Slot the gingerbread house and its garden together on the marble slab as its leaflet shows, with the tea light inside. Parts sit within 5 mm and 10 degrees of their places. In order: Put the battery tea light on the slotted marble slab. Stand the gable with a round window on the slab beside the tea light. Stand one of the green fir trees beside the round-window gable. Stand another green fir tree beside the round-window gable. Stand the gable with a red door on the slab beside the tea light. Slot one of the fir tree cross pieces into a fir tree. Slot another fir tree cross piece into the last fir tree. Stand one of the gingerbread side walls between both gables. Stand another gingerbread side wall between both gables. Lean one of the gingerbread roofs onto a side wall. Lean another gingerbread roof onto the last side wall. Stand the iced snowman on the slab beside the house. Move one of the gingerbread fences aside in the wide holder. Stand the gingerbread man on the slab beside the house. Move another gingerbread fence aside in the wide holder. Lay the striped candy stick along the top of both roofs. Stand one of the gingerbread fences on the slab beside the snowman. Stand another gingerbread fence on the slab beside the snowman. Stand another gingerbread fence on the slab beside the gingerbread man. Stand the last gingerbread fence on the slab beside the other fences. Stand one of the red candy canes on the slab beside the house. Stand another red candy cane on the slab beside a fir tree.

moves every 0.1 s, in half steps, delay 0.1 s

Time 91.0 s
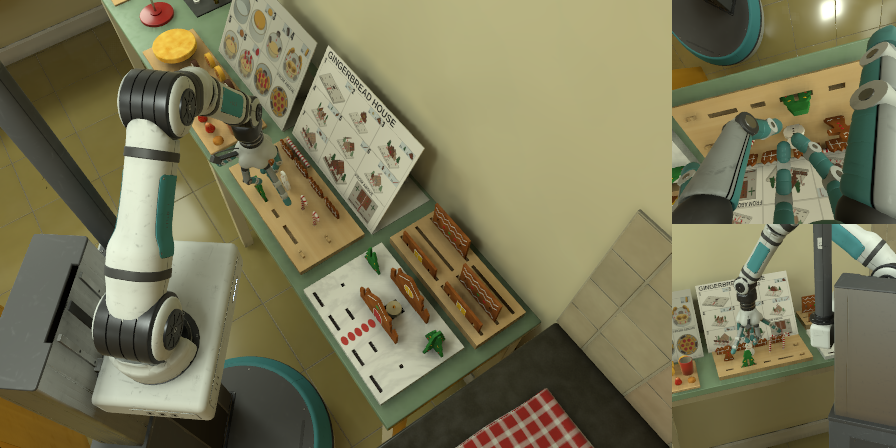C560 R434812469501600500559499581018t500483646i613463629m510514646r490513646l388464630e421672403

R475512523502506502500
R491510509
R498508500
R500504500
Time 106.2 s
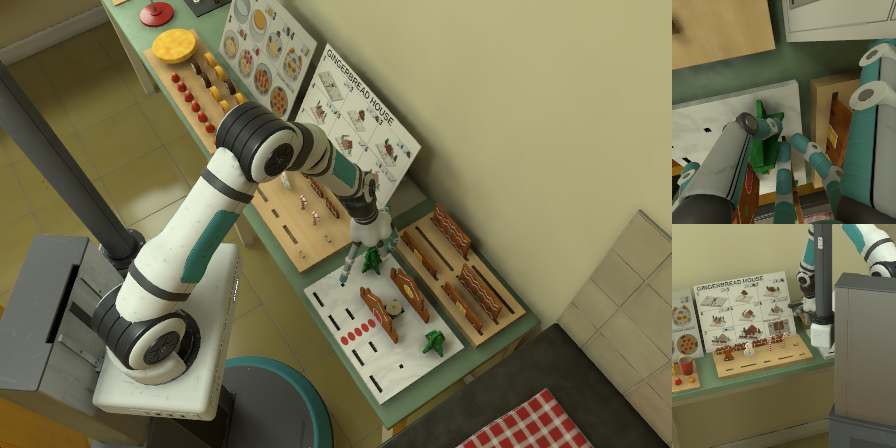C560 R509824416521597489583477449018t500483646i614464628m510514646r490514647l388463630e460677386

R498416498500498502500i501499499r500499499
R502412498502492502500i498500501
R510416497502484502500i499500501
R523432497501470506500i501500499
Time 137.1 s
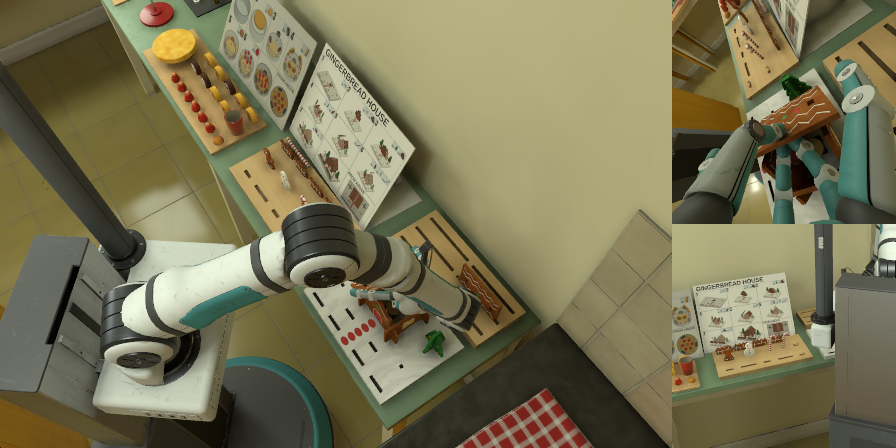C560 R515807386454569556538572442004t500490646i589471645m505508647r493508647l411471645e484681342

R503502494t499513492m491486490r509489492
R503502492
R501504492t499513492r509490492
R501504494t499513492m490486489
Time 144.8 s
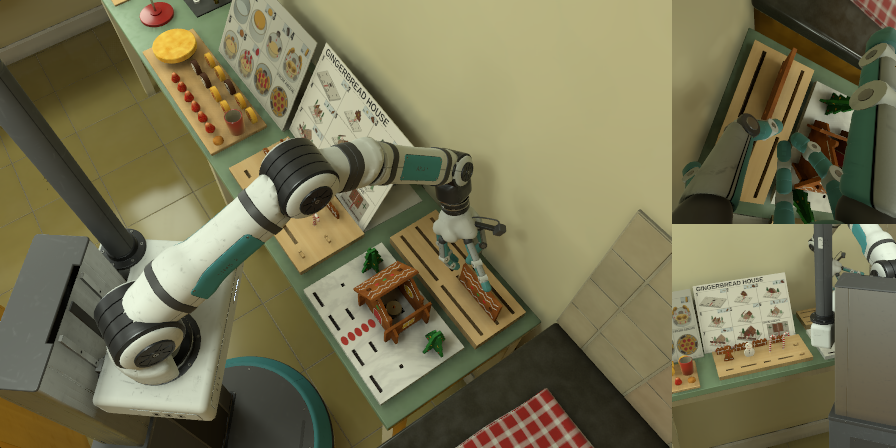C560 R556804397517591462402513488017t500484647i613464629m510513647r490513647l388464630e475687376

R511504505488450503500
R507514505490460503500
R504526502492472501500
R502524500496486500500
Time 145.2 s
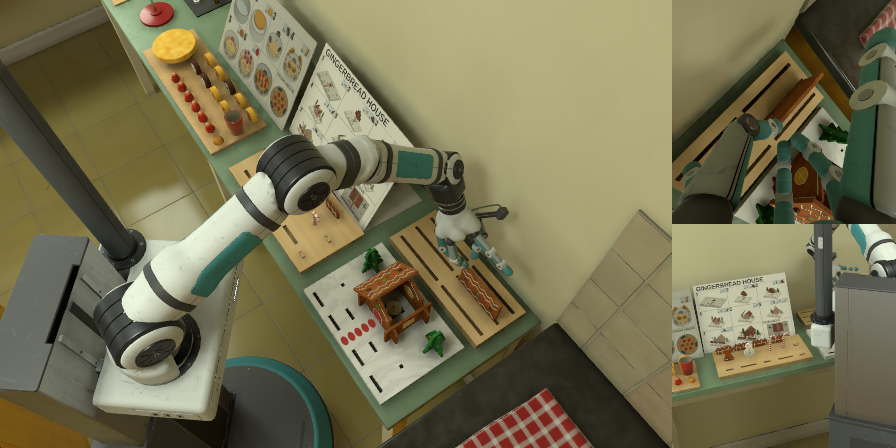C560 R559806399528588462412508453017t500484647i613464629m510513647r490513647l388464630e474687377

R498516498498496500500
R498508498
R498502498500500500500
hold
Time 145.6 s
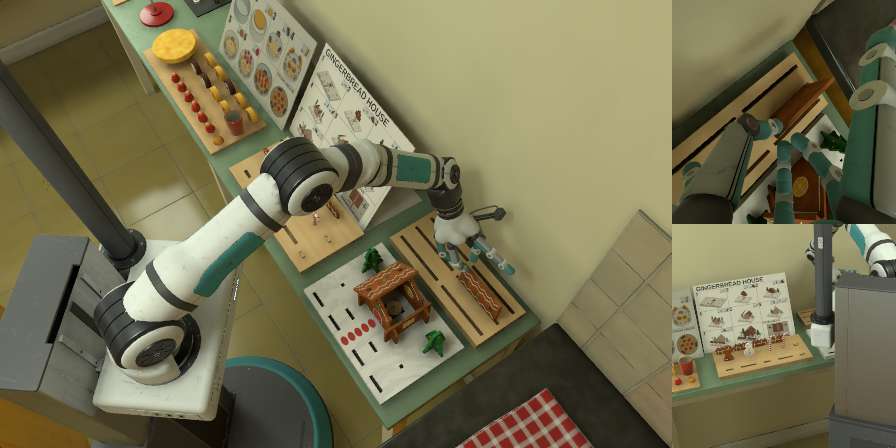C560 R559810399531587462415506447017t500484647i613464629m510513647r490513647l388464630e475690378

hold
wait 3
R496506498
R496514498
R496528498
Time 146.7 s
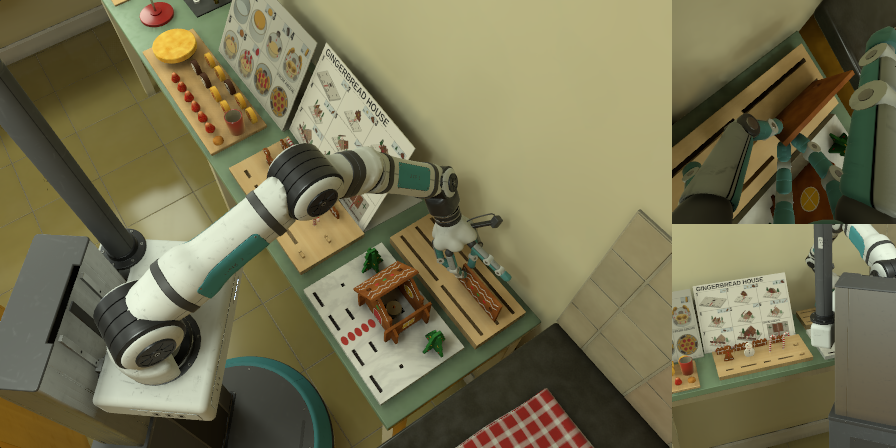C560 R559819399530587462415506447017t500484647i613464629m510513647r490513647l388464630e477695379

R496514498t500501500m499498500r501498500
Rt500503500m497497500r503496500l499500499
Rt500503501m498497500
Rt500504501m497496500r503496500
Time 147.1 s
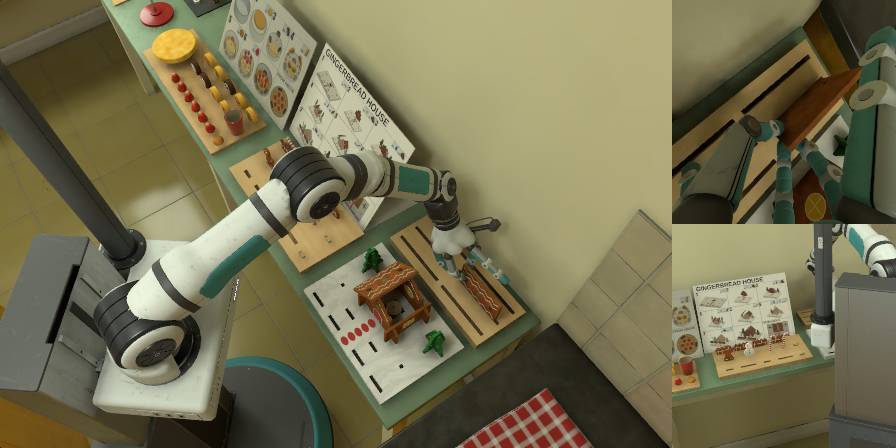C560 R559822399530587462416506447010t500487646i613464629m508511647r492510647l387464629e477698380

Rt500505500m497496499r504495499
Rt500500499m496496499r501499499
Rt500504498m497497498r503497498
Rt500509495i498501502m495494495r505493495l504501503
Rt500514492i495502505m493491492r508490492l506502505
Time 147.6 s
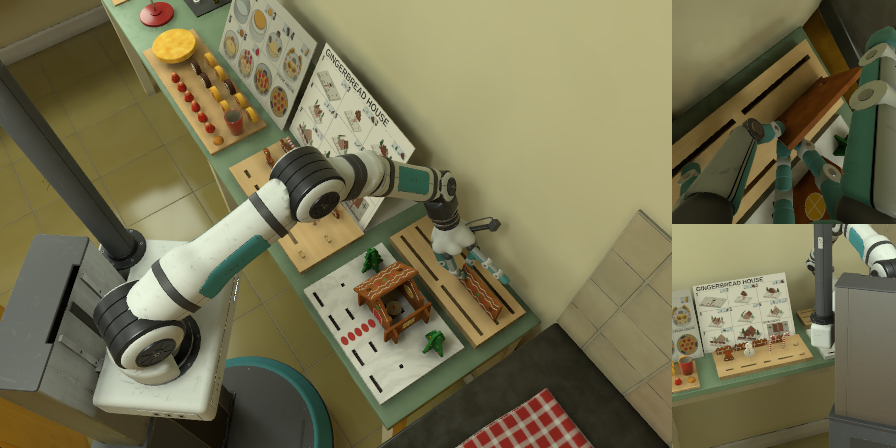C560 R559822399530587462416506447006t500488647i613464630m507508647r493509647l387464629e477698380

Rt500514492i493502506m492490492r509489492l506502505
Ri493502506l506502505
R498494498i494502505l506502505
R498490498i494502505l506502504
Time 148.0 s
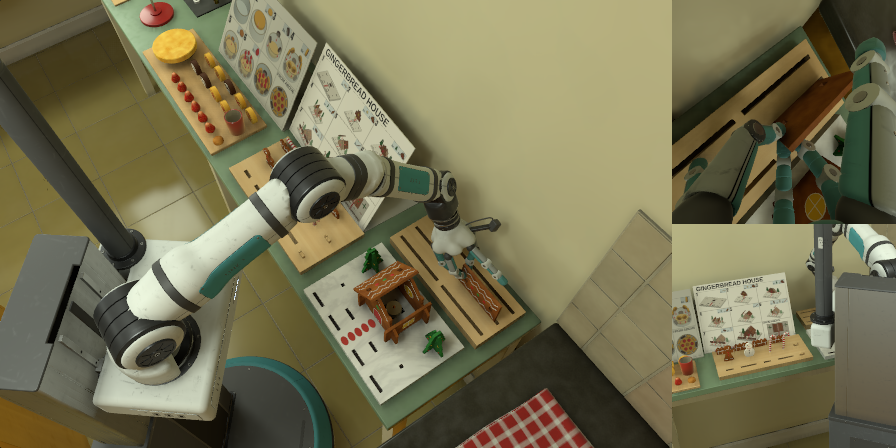C560 R559822399530587462416506447004t500490647i606466636m506508646r494508647l395466636e477698380

R498484500l506502504
R498478500l507502504
R498468498l507502504
R496462498l507502504
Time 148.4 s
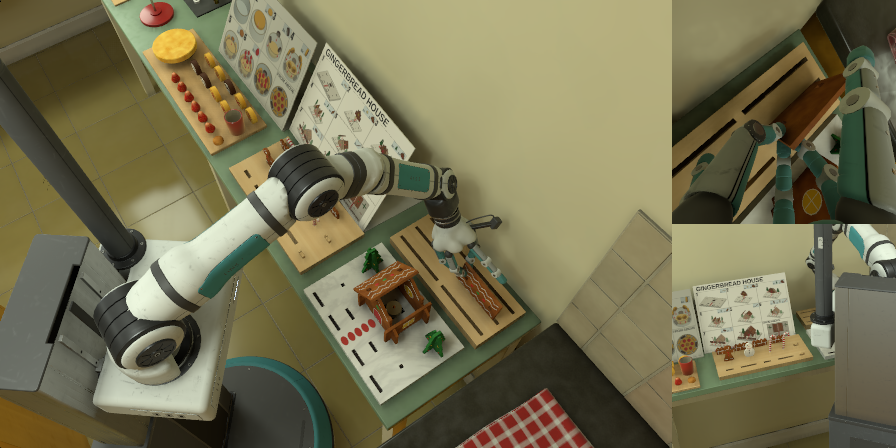C560 R559819399530587462416506447004t500490647i601467640m506508646r494508647l403469641e477696379

R496454498l507502503
R496448498500498500500
R493442495498496502500
R485438490496492503500
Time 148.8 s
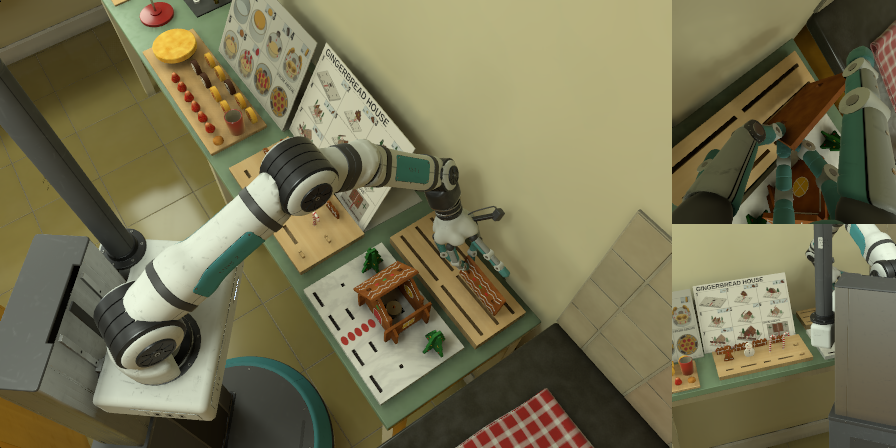C560 R559809399531587462416506446004t500490647i601468640m506508646r494508647l410471644e475689378

R472430482493486505500
R457428471491480507500
R431434453487472510500
R407444438482468512500
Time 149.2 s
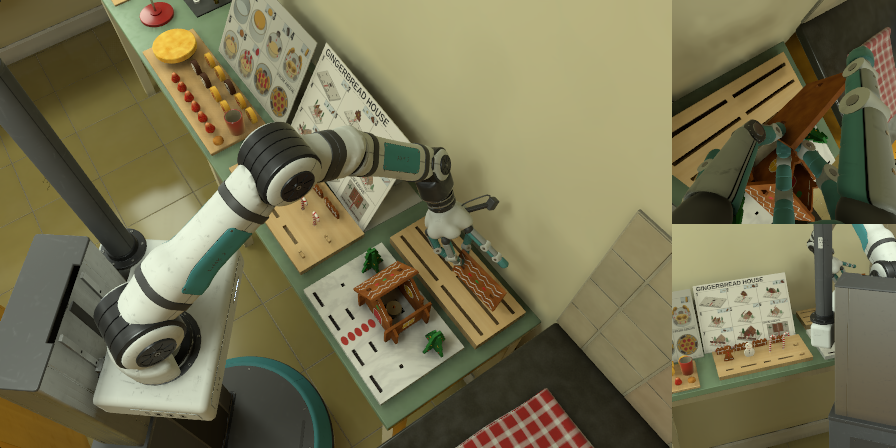C560 R552795394532587461423500436004t500490647i601468640m506508646r494508647l411471644e469676374

R386466426480464512500
R373488418480462512500
R367504415478462511500
R369508417477462509500
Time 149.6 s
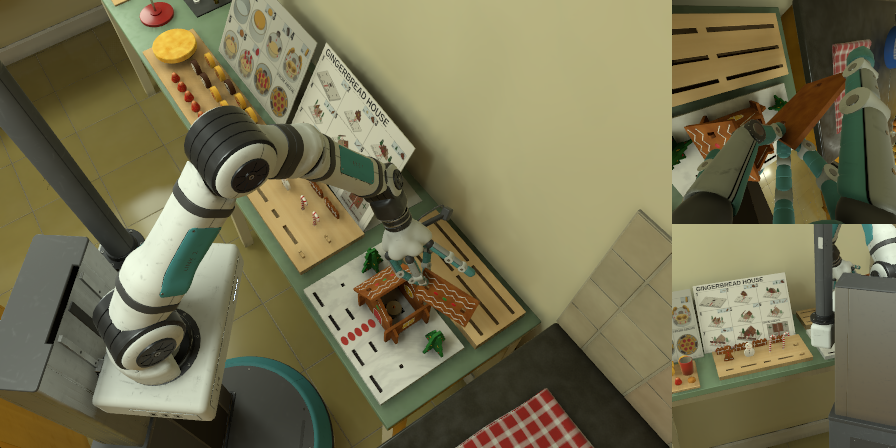C560 R528789378536584459444484418004t500490647i601468640m506508646r494508647l411471644e456658367

R382510425475460507500
R399510435475460505500
R425510451475460503500m493491494r509490492l500500501
R450510466474460501500
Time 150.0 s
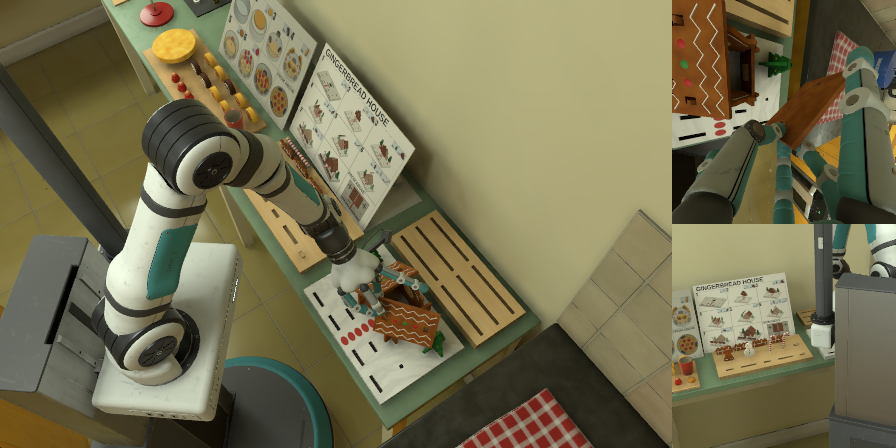C560 R505792363545578457472467410004t500490647i600468640m506508646r494508647l411471644e445650363

R478510483474462499500
R500510498476462497500
R519510508476460497500
R527510513476460495500
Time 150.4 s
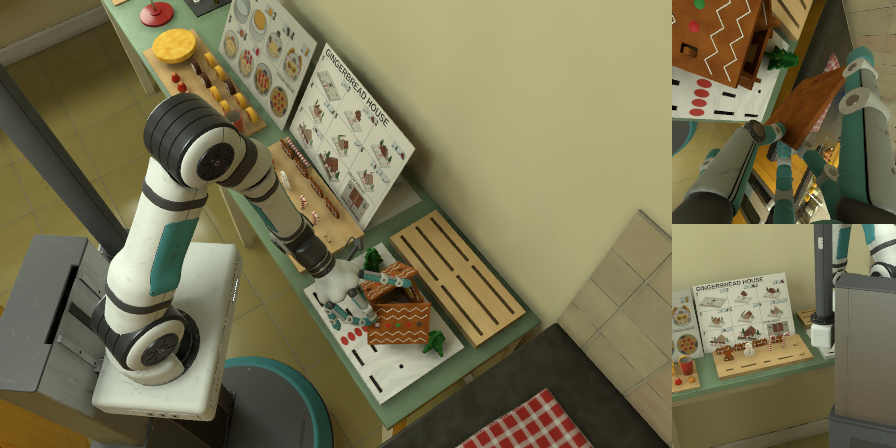C560 R502794361559570459498450413004t500490647i600468640m507508647r494508647l411471645e445651367

R527510513477460491500
R521510511479460489500
R510510503481464490500m491491493
R497512494485470490500
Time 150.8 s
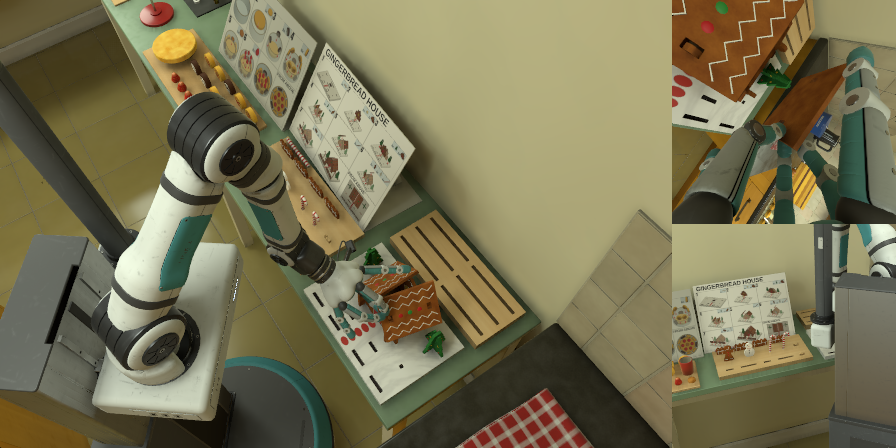C560 R508796364573559467519436425004t500490646i600468640m507508647r495509647l411471645e450657373

R489526489489476491500
R485540488493482493500
R487544490495490495500
R493538495498494498500
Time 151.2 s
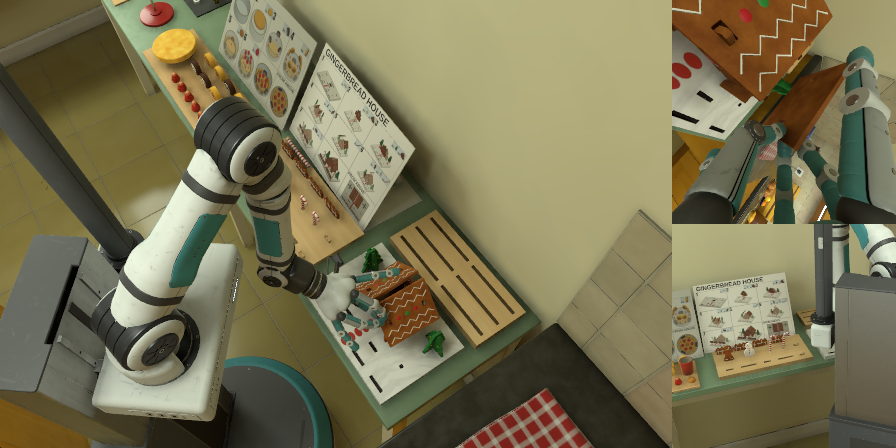C560 R506803363581553475526429434004t500490646i600468640m507508647r494509647l411471645e456666379

R500526504500498498500
R505516511
R506510513
R505506511
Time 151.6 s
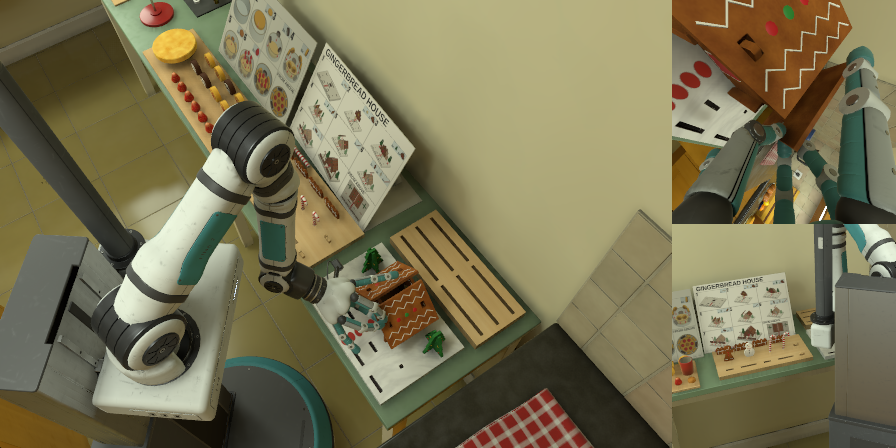C560 R507808364582552476526429435004t500490646i600468640m507508647r494509647l411471645e460674383

R503502506
hold
R500498500
hold
hold
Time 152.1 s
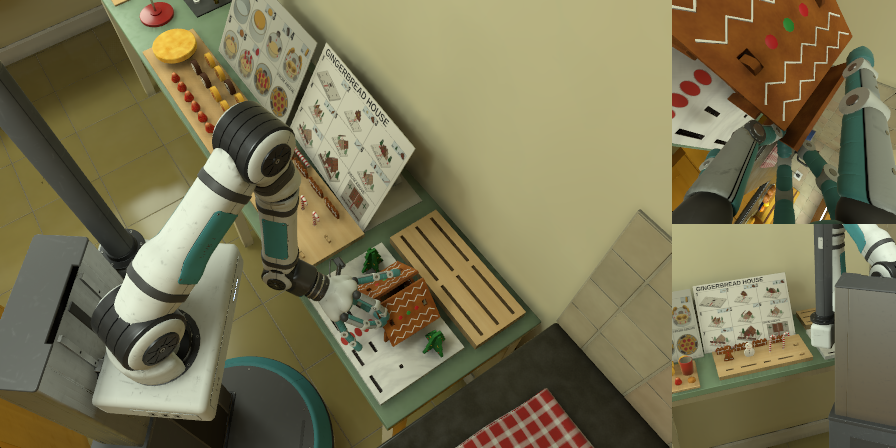C560 R508809366582552476526429435004t500490646i600468640m507508647r494509647l411471645e460675384

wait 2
R498500500500498498500
R500500502498498498500
R500502502496498498500
R500502502
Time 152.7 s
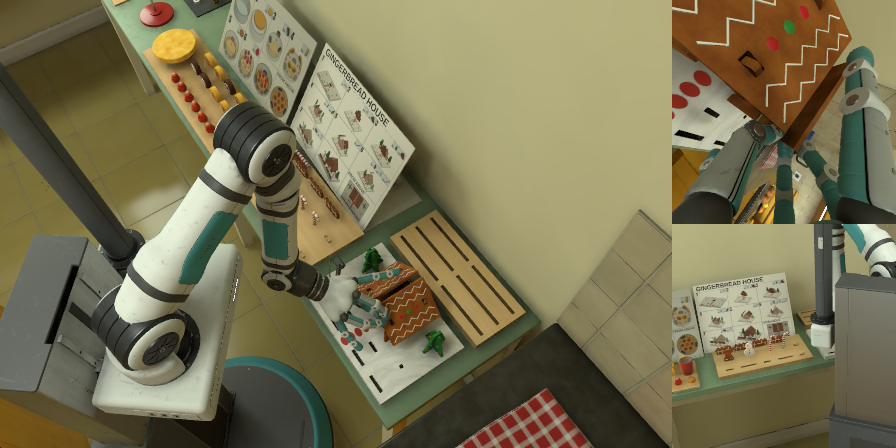C560 R508809366582551476526428436004t500490646i600468640m507508647r494509647l411471645e460675384

R500500500498500498500t501512493r508488492
R498498500
hold
R498498498
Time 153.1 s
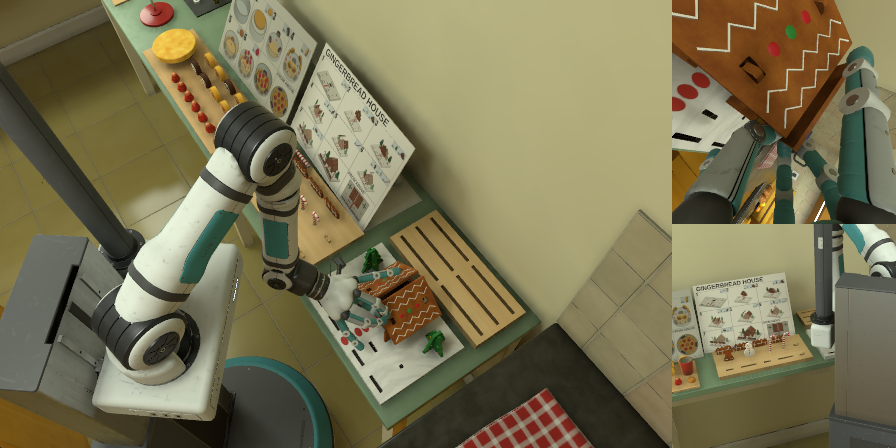C560 R508810367583550476526427437004t500490646i600468640m506508647r494509647l411471645e460677386

hold
hold
hold
R496500500t501512493m491491492r509488491
R496502501t501512493
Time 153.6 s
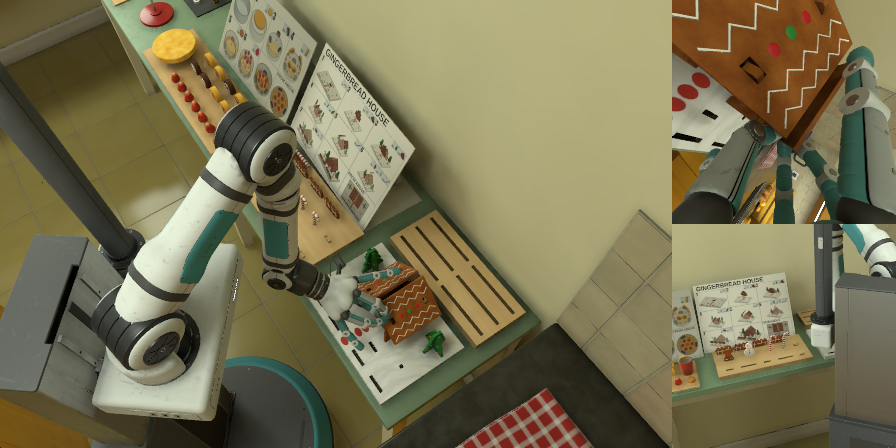C560 R508810367583550476526427437004t500490646i600468640m506508647r494509647l411471645e460677386

R496504501t501512493
R496502501t501512493
R496502503t501512493
R496504503t501512493
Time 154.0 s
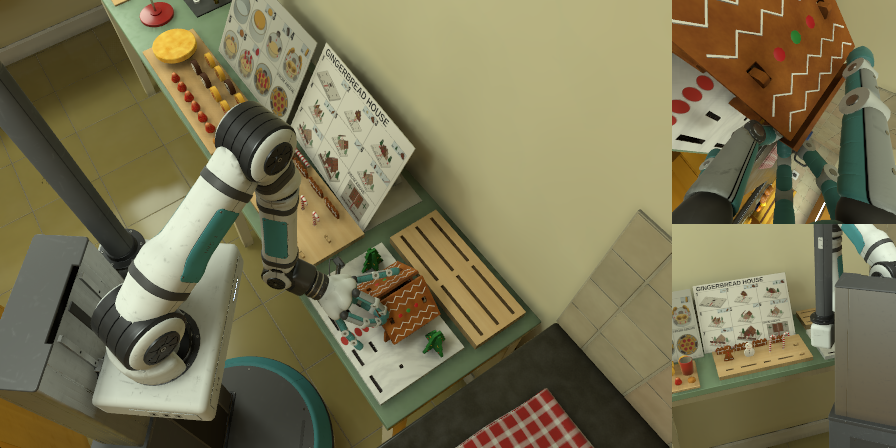C560 R508811367583550476526427437004t500490646i600468640m506508647r494509647l411471645e460678387

R495504505t501512493
R495504505498500502500t501512493
R496504503t501511493
R496502501t501511493
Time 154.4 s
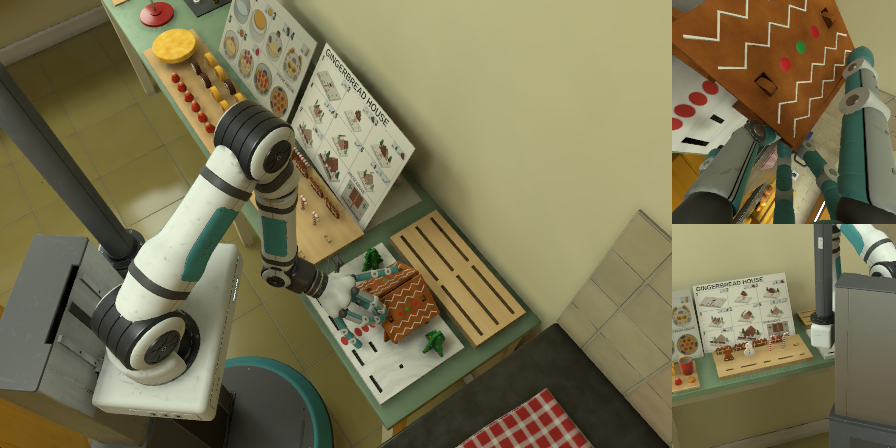C560 R507812369583550475526426438004t500490646i600468640m506508647r494509647l411471645e459679388

Rt501512493
R498500500t501512493m491492493
Rt501512493
Rt501511493
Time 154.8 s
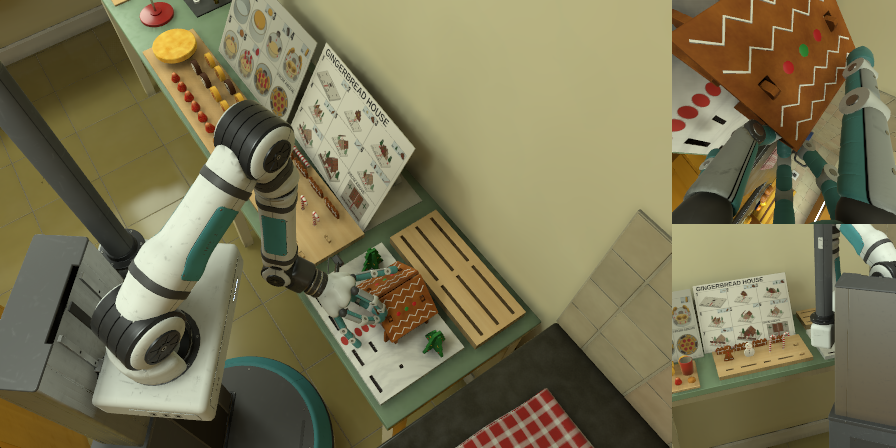C560 R507813369583551475526426438004t500490646i600468640m506508647r494508647l411471645e459679389

Rt501511493
Rt501511493
Rt501511494
Rt501511494
R496498498t501509495m493494495r507491493
R491498493t500503498m498498498r503497498
R483498488t500500499m500501500r500501500
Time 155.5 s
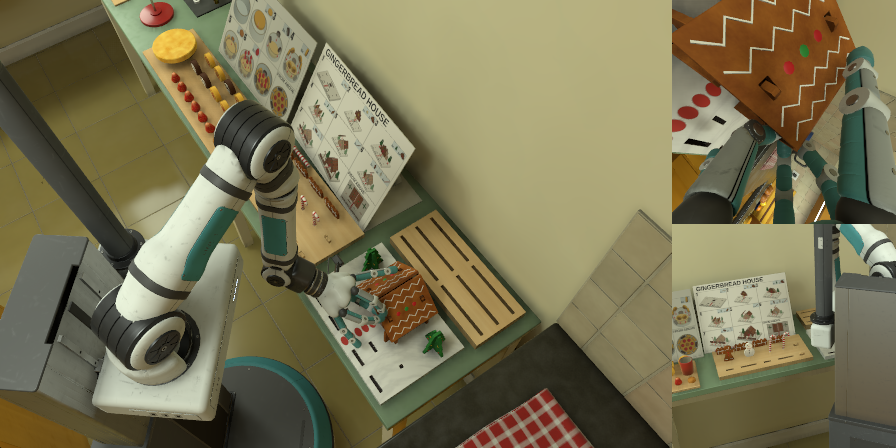C560 R507813369583551475526426438005t500490646i600468640m506508647r494509647l411471645e459679389

R474498485t500499500
R470494482m500501500r499500500
R478484485t500499500r499501500
R489470495i504499497l492498496
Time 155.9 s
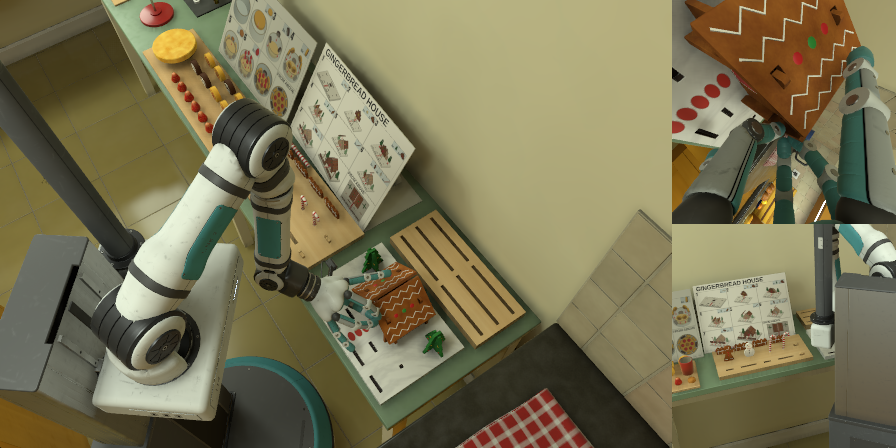C560 R502812367583551475526426438008t500489646i600468640m507510647r493510648l411471645e458679390

R493454507504508499500t500496500i507498495m502503499r498503499l487496492
R493450511506512497500i509497492l484495489
R493470507504508499500i508497493l487496491
R496490501502504500500i507497494l490497493
